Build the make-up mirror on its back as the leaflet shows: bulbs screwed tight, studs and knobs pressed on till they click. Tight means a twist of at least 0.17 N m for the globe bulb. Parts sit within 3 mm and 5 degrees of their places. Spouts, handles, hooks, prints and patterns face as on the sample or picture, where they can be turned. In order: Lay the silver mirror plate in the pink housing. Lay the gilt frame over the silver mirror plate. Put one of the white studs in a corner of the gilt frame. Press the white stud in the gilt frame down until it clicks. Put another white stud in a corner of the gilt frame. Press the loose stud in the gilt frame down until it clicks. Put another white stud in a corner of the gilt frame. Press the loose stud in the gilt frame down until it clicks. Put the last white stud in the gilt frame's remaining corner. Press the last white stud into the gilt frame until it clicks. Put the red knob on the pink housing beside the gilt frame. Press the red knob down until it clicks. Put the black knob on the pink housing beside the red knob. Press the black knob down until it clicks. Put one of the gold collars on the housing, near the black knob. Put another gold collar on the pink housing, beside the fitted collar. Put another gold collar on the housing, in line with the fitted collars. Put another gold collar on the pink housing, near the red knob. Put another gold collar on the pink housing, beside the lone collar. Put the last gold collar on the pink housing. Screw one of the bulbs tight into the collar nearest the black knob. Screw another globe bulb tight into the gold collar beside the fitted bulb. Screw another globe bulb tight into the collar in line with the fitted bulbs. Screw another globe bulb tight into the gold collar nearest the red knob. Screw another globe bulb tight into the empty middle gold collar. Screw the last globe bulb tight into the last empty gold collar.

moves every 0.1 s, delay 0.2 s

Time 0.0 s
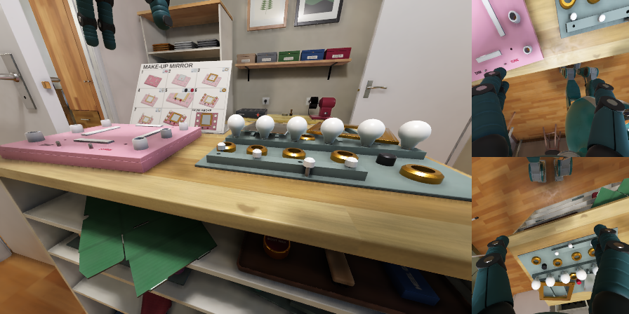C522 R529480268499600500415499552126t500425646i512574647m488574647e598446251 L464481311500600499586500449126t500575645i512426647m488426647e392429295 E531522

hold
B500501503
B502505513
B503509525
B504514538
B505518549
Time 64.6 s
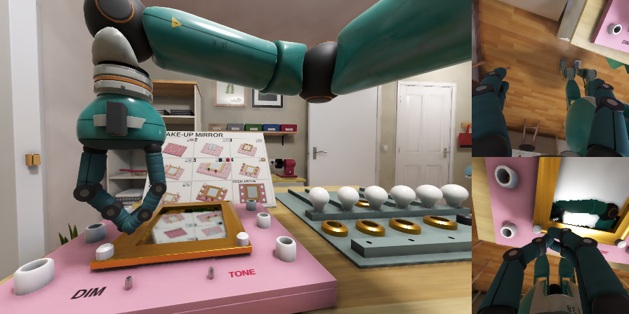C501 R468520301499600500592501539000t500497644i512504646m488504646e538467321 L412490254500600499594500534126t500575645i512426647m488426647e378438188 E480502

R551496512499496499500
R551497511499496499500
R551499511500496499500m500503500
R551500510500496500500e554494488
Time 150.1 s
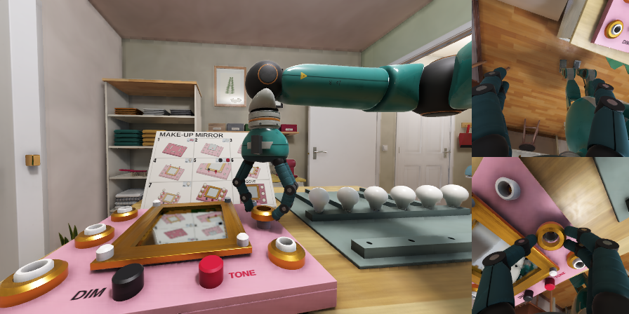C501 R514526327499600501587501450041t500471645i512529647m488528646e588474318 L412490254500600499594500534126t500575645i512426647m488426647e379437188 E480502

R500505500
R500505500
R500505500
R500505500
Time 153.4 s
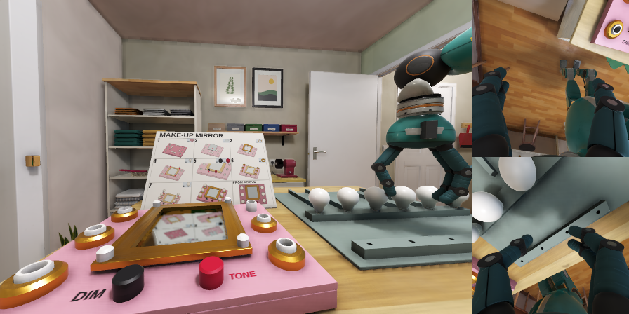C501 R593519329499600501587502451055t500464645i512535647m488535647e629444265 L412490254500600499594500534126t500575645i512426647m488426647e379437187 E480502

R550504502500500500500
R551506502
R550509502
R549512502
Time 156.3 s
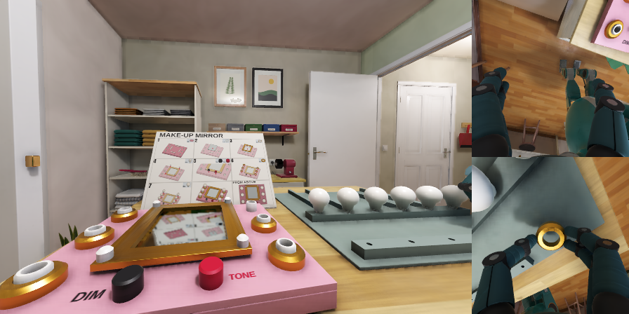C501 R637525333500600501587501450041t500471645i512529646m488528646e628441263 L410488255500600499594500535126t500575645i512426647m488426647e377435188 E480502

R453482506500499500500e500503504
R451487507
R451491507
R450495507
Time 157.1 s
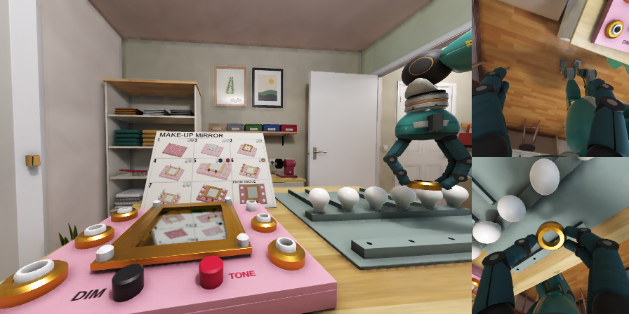C501 R600515337501600501587500451041t500471645i512529646m488528646e629446269 L412490254500600499594500534126t500575645i512426647m488426647e379437187 E480502

R449500507501499501500
R450500507
R450501506e481519536
R449500507e475517538
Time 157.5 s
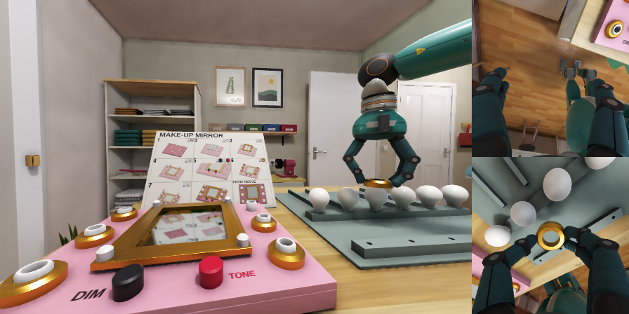C501 R577514340500600501588500452041t500471645i512529646m488528646e625454282 L412490254500600499594500534126t500575645i512426647m488426647e379437187 E480502

R449500507500499500500
R450501507
R450502507
R450503507
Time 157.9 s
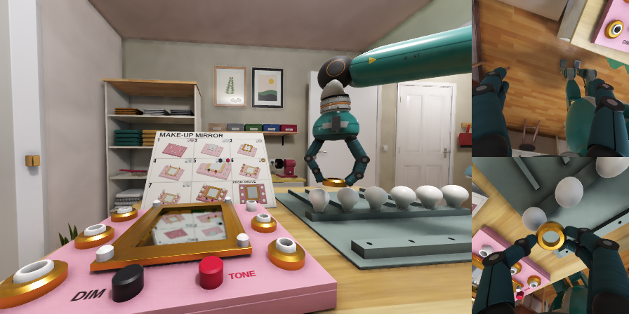C501 R555515343500600501588500452041t500471645i512529646m488528646e615462299 L412490254500600499594500534126t500575645i512426647m488426647e379437187 E480502

R450505506500499501500
R450508506
R451510507
R457512506
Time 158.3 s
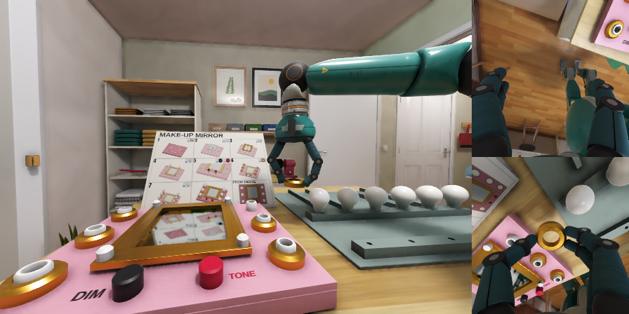C501 R533516346500600500588501453041t500471645i512529646m488528646e599469312 L412490254500600499594500534126t500575645i512426647m488426647e379437187 E480502

R464514505
R476515503
R486513501
R495508501
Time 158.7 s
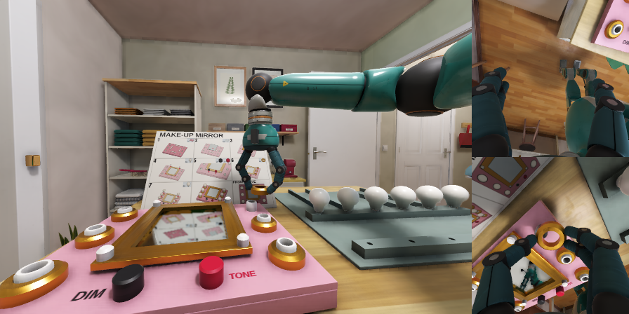C501 R514521348500600500588500453041t500471645i512529646m488528646e582474320 L412490254500600499594500534126t500575645i512426647m488426647e379437187 E480502

R499503500
R500501500500499500500
R500500500
hold
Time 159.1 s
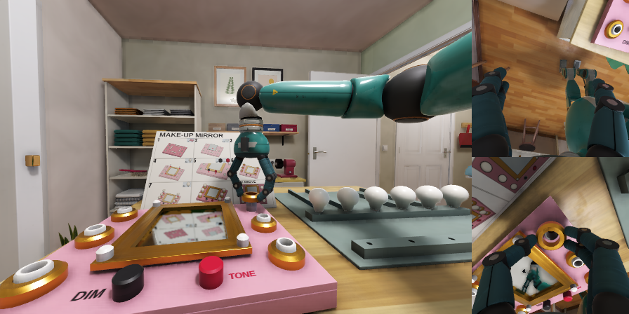C501 R510525349499600500588501453041t500471645i512529646m488528646e579476321 L412490254500600499594500534126t500575645i512426647m488426647e379437187 E480502

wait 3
R501501500
R501503500
R500504500
R500505500
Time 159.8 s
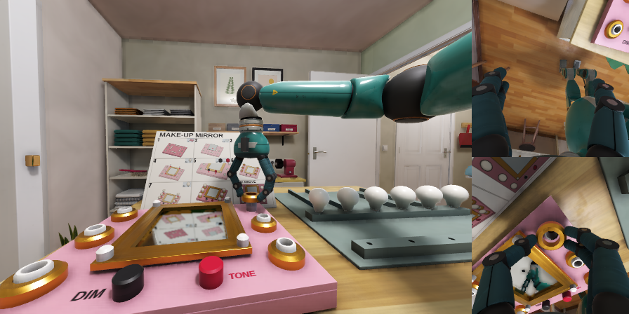C501 R510525349499600500589501454041t500471645i512529646m488528646e579476321 L412490254500600499594500534126t500575645i512426647m488426647e379437187 E480502

R500505500
R500505500501500501500
R500505500
R500505500500500500500
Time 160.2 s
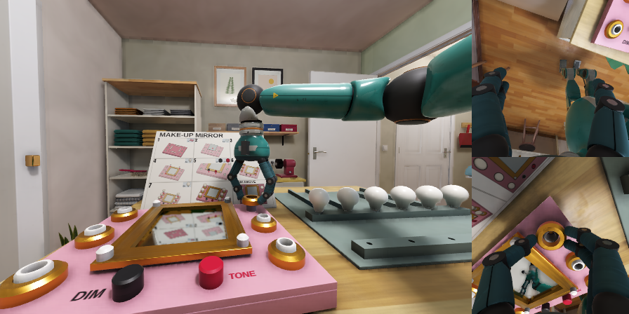C501 R510527349499600500589501454041t500471645i512529646m488528646e580477321 L412490254500600499594500534126t500575645i512426647m488426647e379437187 E480502

R500505500
R500505500
R500505500
R500504500
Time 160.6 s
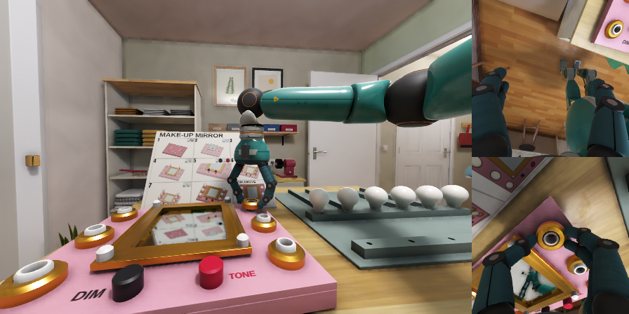C501 R510529349499600501589501454041t500471645i512529646m488528646e580478321 L412490254500600499594500534126t500575645i512426647m488426647e379437187 E480502

hold
hold
hold
Rt500506499i500495499m500496500
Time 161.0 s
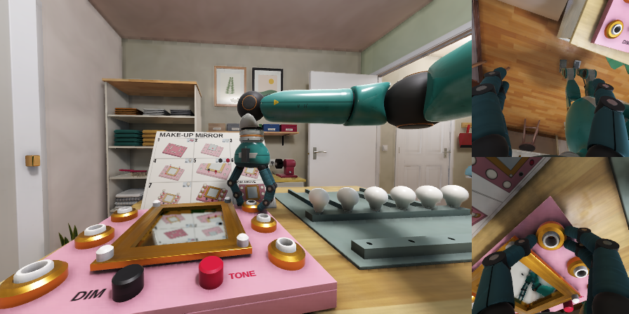C501 R510531349499600501589501454041t500471645i512529646m488528646e580479321 L412490254500600499594500534126t500575645i512426647m488426647e379437187 E480502

R500499500t500499500i500499500m500499500
R500498500t500498500i500502500m500501500
R500497500t500498500i500503500m500503500
R500491500t500497500i500504500m500504500
R500484500t500496500i500504500m500504500
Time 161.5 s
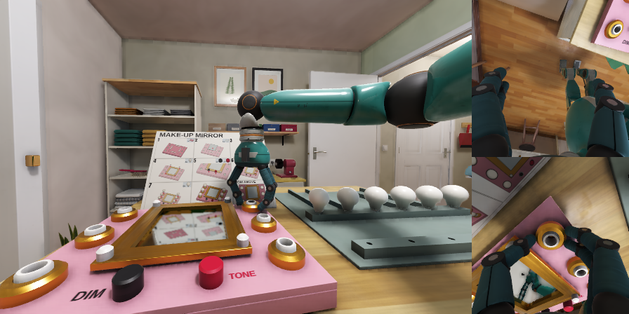C501 R510530349499600501589501454044t500469645i512530647m488529646e580478321 L412490254500600499594500534126t500575645i512426647m488426647e379437187 E480502

R504476499500496500500
R510472499500492500500t500497500i500503500m500503500e507483498
R515474498500488500500
R519478497500484499500m500502500
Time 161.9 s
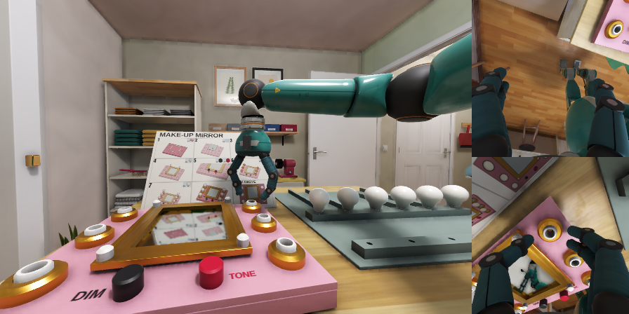C501 R511522349499600501591502458051t500465645i512534647m488533646e580475320 L412490254500600499594500534126t500575645i512426647m488426647e379437187 E480502

R520483497500482499500
R520487498500482500500
R521491499500483500500
R521493499500483500500
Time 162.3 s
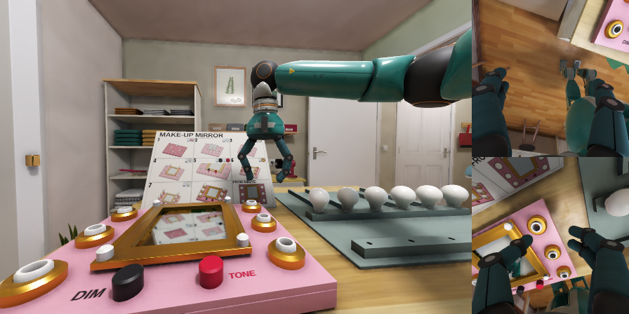C501 R519513347499600501598501481054t500464645i512535647m488535646e587470318 L412490254500600499594500534126t500575645i512426647m488426647e379437187 E480502

R520495499499482500500
R520497499499482499500
R520499500500483499500
R520500501500483500500
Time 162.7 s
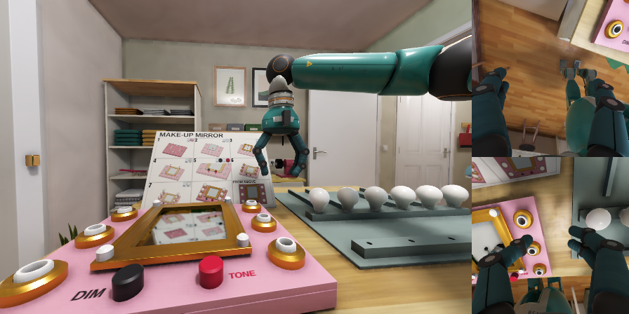C501 R528510347499600501600501507054t500464645i512535647m488535646e594468315 L412490254500600499594500534126t500575645i512426647m488426647e379437188 E480502

R521501501500482500500
R521502501500482500500
R520502502500483500500
R520503503500483500500
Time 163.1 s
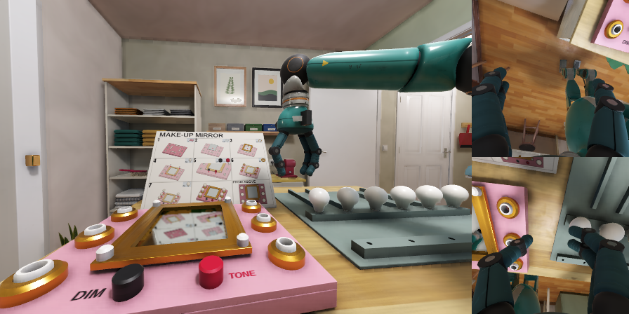C501 R538510347499600501594501534054t500464645i512535647m488535646e601467311 L412490254500600499594500534126t500575645i512426647m488426647e379437187 E480502

R520504504500482500500
R520505504500482499500
R518506504500484499500
R515507503500487500500
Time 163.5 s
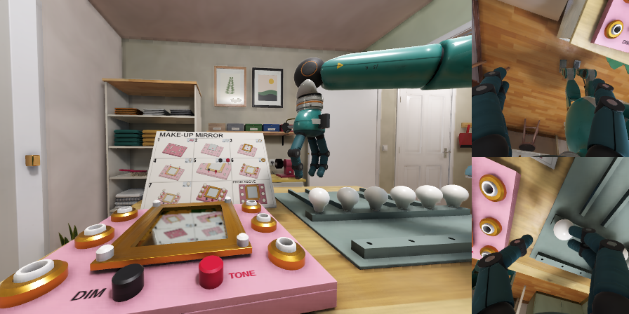C501 R546512349499600501582500557054t500464645i512535647m488535646e607466307 L412490254500600499594500534126t500575645i512426647m488426647e379437187 E480502

R511508502500490500500
R508509502500493500500
hold
hold
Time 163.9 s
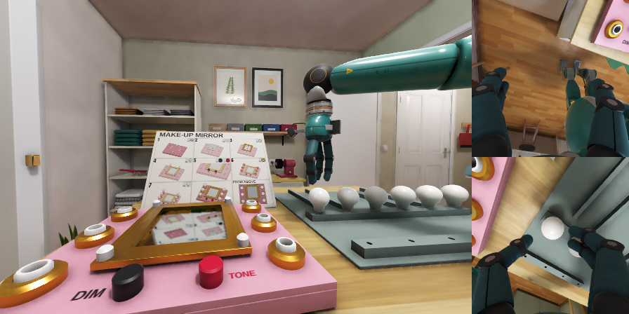C501 R552515350499600501570500571054t500464645i512535647m488535646e611466304 L412490254500600499594500534126t500575645i512426647m488426647e379437187 E480502

hold
R499508499
R499517499
R500520500
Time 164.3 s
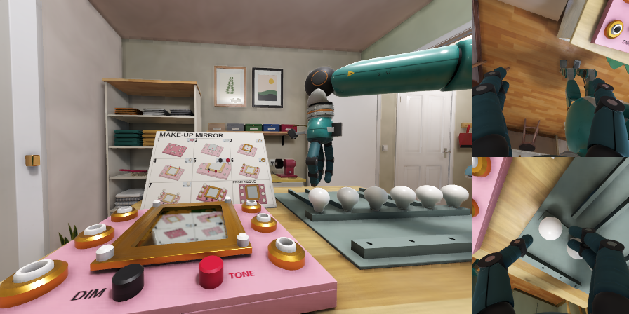C501 R553516350499600501569500572054t500464645i512535647m488535646e611467303 L412490254500600499594500534126t500575645i512426647m488426647e379437187 E480502

R500518500
R500514500
R500509500t500504500i500496500m500496500
R500505500t500512500i500488500m500488500e501498499
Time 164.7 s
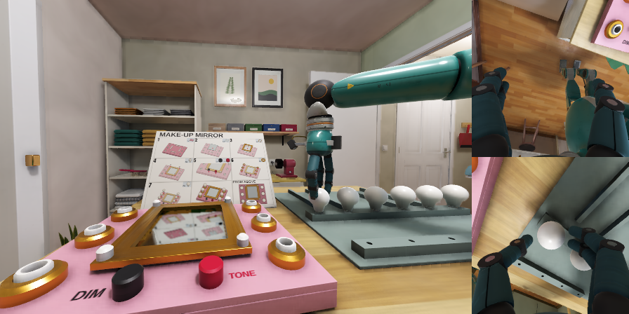C501 R553524350499600501569500572054t500464645i512535647m488535646e612469303 L412490254500600499594500534126t500575645i512426647m488426647e379437187 E480502

R500503500t500508500i500492500m500492500
Rt500504499i500497499m500497499
Rt500507498i500496499m500495499
Rt500512497i500492498m500492498
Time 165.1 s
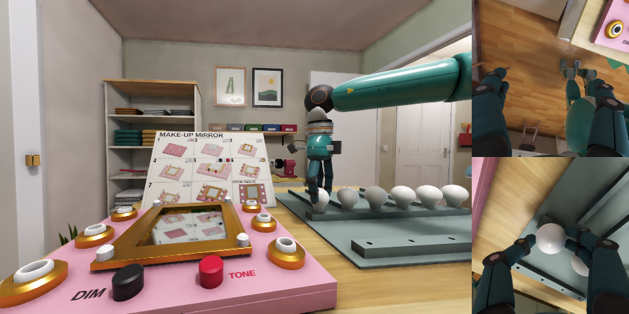C501 R553526350499600501569500572042t500470646i512529647m488529647e612469303 L412490254500600499594500534126t500575645i512426647m488426647e379437187 E480502

hold
R500499500t500512497i500490498m500490498
R500492500
R499484500
R494475497500498500500
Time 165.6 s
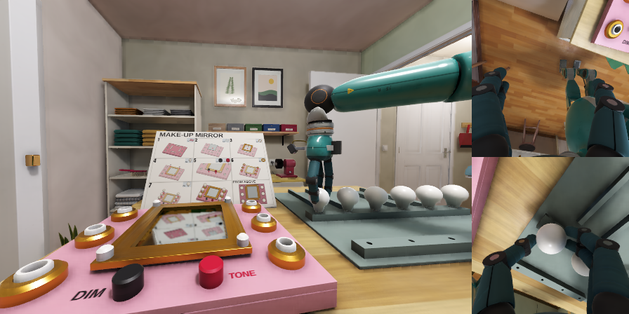C501 R553526350499600501569500572041t500471645i512529646m488529646e612469303 L412490254500600499594500534126t500575645i512426647m488426647e379437187 E480502

R488470493500494500500
R475471487500489500500
R464475481499485500500
R459481478499483499500
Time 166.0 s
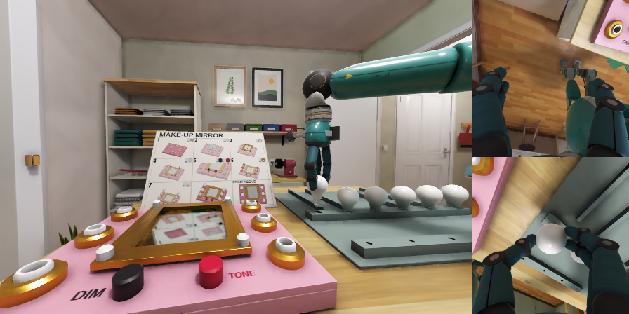C501 R550517348499600501566500575041t500471645i512529646m488529646e610467304 L412490254500600499594500534126t500575645i512426647m488426647e379437187 E480502

R458487477500482500500
R458492477500481500500e472500517
R458494477500481500500
R457497477500482500500e469496515
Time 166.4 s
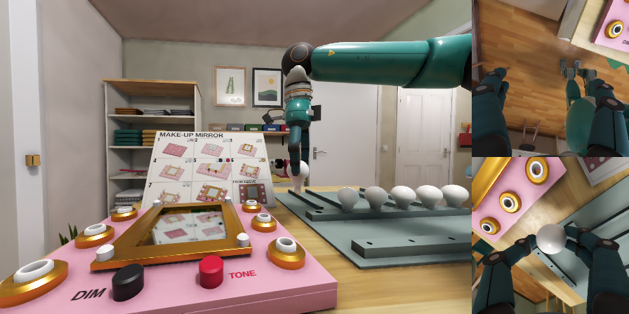C501 R533508339499600500546500589041t500471645i512529646m488529646e601467311 L412490254500600499594500534126t500575645i512426647m488426647e379437187 E480502

R457500476500482500500e468492513
R458499477500482500500
R458500477499482500500
R458501477499481501500e461496509
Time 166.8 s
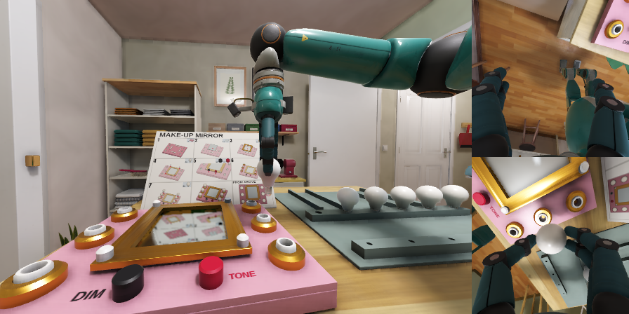C501 R514507329500600501519499598041t500471645i512529646m488529646e587465318 L412490254500600499594500534126t500575645i512426647m488426647e379437187 E480502

R458500477500481501500e461490506
R458499477500482501500e458494505
R458500476500482500500e456498503
R457500477500482500500
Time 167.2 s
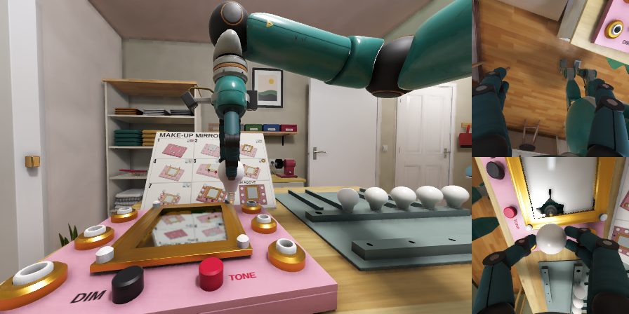C501 R493504320500600500490500599041t500471645i512529646m488529646e567461323 L410488254500600499594500535126t500575645i512426647m488426647e377434188 E480502

R457500477500482501500
R458503477499482501500
R458502477500482501500
R458505477500482500500
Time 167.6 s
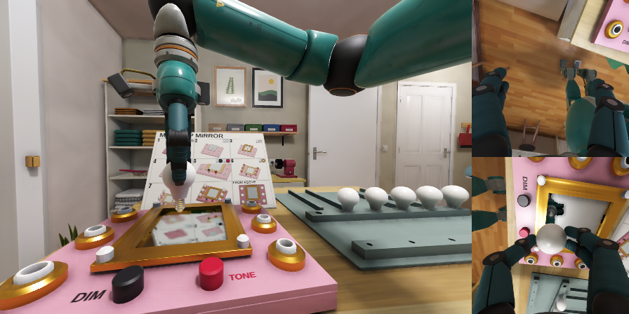C501 R475504309500600500463500593041t500471645i512529646m488529646e547460324 L410488254500600499594500535126t500575645i512426647m488426647e377434188 E480502

R458506477500482500500
R462508479500483501500
R468510482500486501500
R477512488500490501500
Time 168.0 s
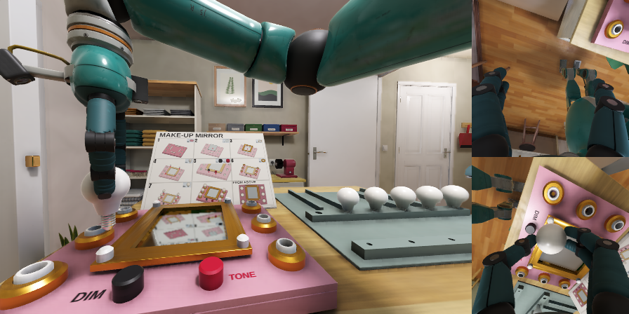C501 R456506299500600500439500579041t500471645i512529646m488529646e527461319 L410488254500600499594500535126t500575645i512426647m488426647e377434188 E480502

R486511493500494501500
R494507496500497500500
hold
hold
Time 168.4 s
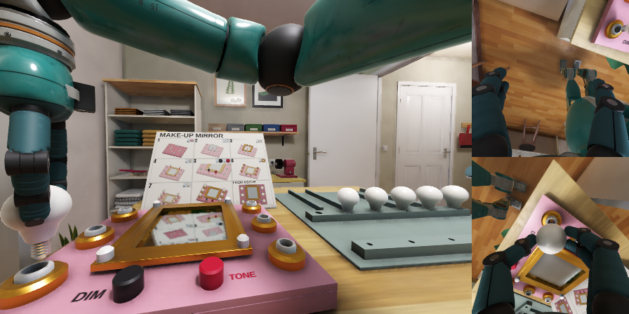C501 R445511294500600500427500568041t500471645i512529646m488529646e517464314 L410488255500600499594500535126t500575645i512426647m488426647e377435188 E480502

hold
R500500501
R500501501500500501500
R500503501
R500504501
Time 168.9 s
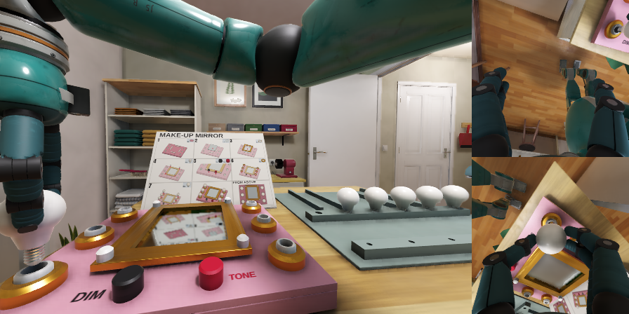C501 R445511293500600500426500568041t500471645i512529646m488529646e516464314 L410488255500600499594500535126t500575645i512426647m488426647e377435188 E480502

R500505500
R500506499
R500506499
R500505500
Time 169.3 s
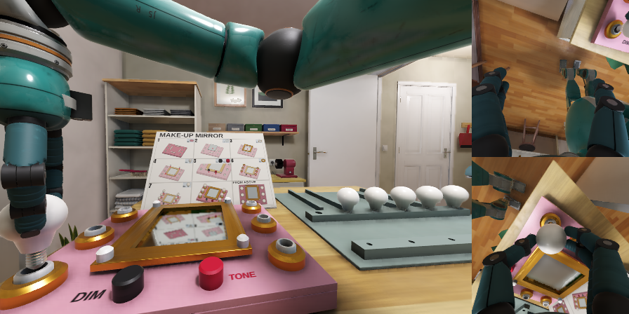C501 R445513294499600500426499568041t500471645i512529646m488529646e517465314 L410488255500600499594500535126t500575645i512426647m488426647e377435188 E480502

R500505500
R500505500
R500500500
hold
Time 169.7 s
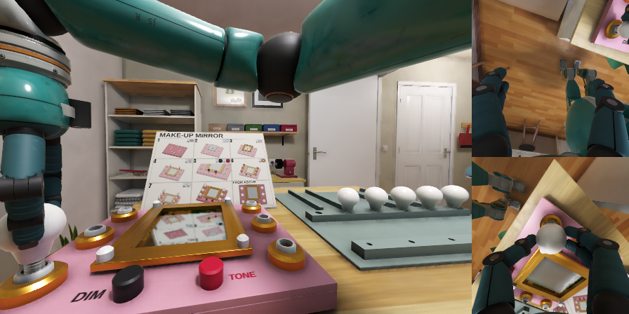C501 R445515293499600500426499568041t500471645i512529646m488529646e517466315 L410488254500600499594500535126t500575645i512426647m488426647e377435188 E480502

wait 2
R500500501
hold
R500500501500502500500t500513497i500490498m500489498
R500500501500518500500t500514496i500489497
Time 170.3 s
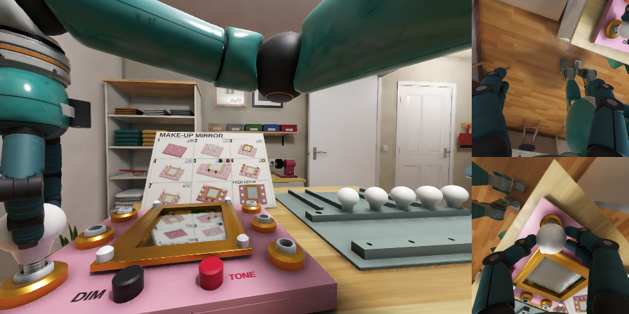C501 R445515293499600500426499568041t500471645i512529646m488529646e517466315 L410488254500600499594500535126t500575645i512426647m488426647e377435188 E480502

R500500501500536500500m500488497
R500501501500548500500
R500501501500552500500
R500500501500554500500
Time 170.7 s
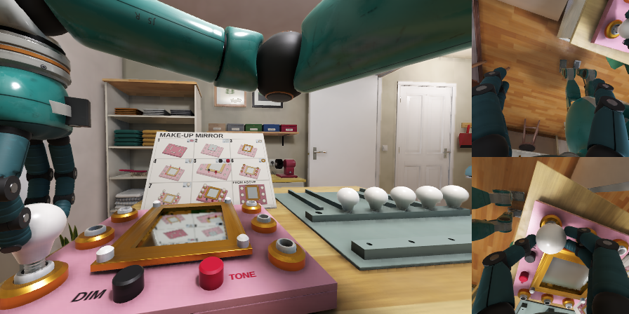C501 R445515293499600500455500589040t500471645i512528646m488528646e517466315 L410488254500600499594500535126t500575645i512426647m488426647e377435188 E480502

R500500501500554500500
R500501501500554500500
R500501501500554500500
R500500501500555500500
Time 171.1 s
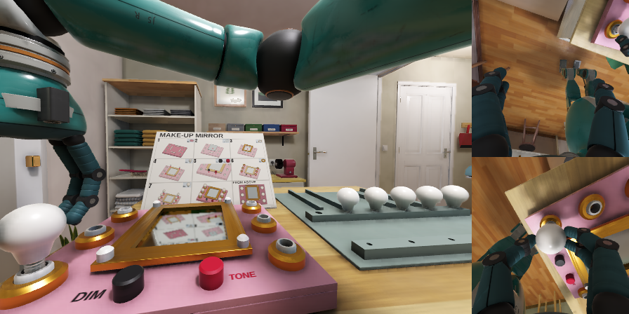C501 R445515293499600500533501594040t500471645i512528646m488528646e517465315 L410488255500600499594500535126t500575645i512426647m488426647e377435188 E480502

R500500501500555500500
R500501501500554500500
R500501501500554500500
R500500501500554500500
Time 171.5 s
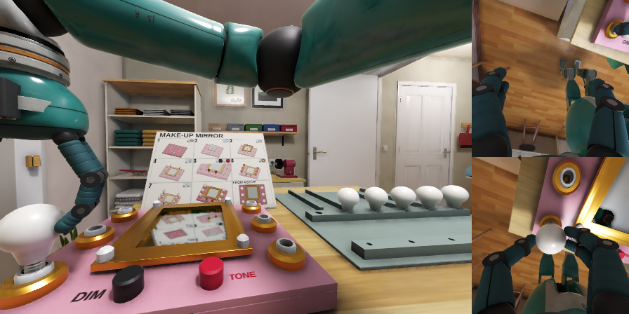C501 R444515293499600500592501540040t500471645i512528646m488528646e517464314 L410488255500600499594500535126t500575645i512426647m488426647e377435188 E480502

R500500501499554500500
R500501501499554500500
R501501501500554500500
R501500501500554500500
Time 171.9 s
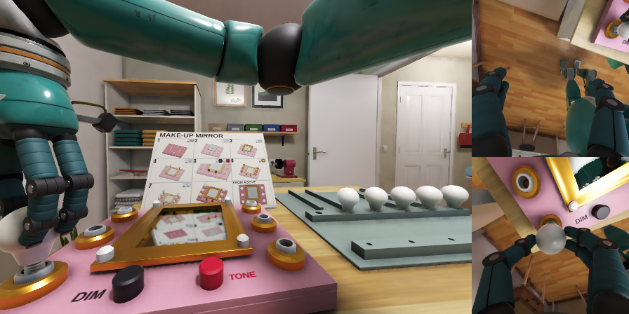C501 R444516294499600500592501461040t500471645i512528646m488528646e517463314 L410488255500600499594500535126t500575645i512426647m488426647e377435188 E480502

R501501501500554500500
R501501501499554500500
R501501501499555500500
R501501501500555499500
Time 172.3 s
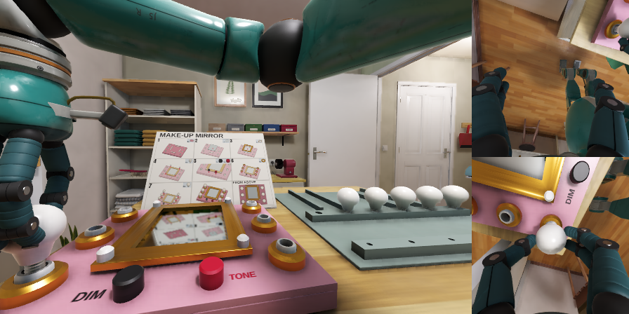C501 R445516294499600500535501406040t500471645i512528646m488528646e517462314 L410488255500600499594500535126t500575645i512426647m488426647e377435188 E480502

R501501500500554499500
R501501500500554500500
R501501500500552500500t500512497i500491498m500491498
R500501500500539500500t500504499i500497499m500496499
